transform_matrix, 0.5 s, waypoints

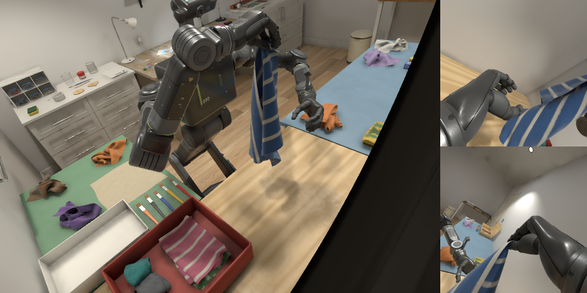R 423 -56 1386, 10 70 -71, 10 70 71, 0, tips 14 42 126, 20 51 126, 4 50 127, -12 47 122, -27 49 109. L 440 87 1073, 1 -100 0, -100 -1 0, 40, tips 15 -20 124, 21 -74 125, 4 -75 125, -12 -75 122, -27 -77 109. Base. Camera 841 -563 1619, -63 44 -64, 68 72 -17
right matrix: -0.990 0.097 0.102 0.423 0.141 0.702 0.698 -0.056 -0.004 0.706 -0.708 1.386; gripper: 0.000; thumb: 0.014 0.042 0.126; index: 0.020 0.051 0.126; middle: 0.004 0.050 0.127; ring: -0.012 0.047 0.122; little: -0.027 0.049 0.109
left matrix: 0.002 -1.000 0.008 0.440 0.005 -0.008 -1.000 0.087 1.000 0.002 0.005 1.073; gripper: 0.040; thumb: 0.015 -0.020 0.124; index: 0.021 -0.074 0.125; middle: 0.004 -0.075 0.125; ring: -0.012 -0.075 0.122; little: -0.027 -0.077 0.109
base: 0.000 0.000 0.000

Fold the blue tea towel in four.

right matrix: -0.943 0.230 0.240 0.424 0.333 0.666 0.667 -0.056 -0.006 0.709 -0.705 1.386; thumb: 0.018 0.068 0.116; index: 0.020 0.036 0.120; middle: 0.005 0.041 0.123
left matrix: 0.003 -1.000 0.007 0.437 0.005 -0.007 -1.000 0.091 1.000 0.003 0.005 1.093; middle: 0.004 -0.076 0.125
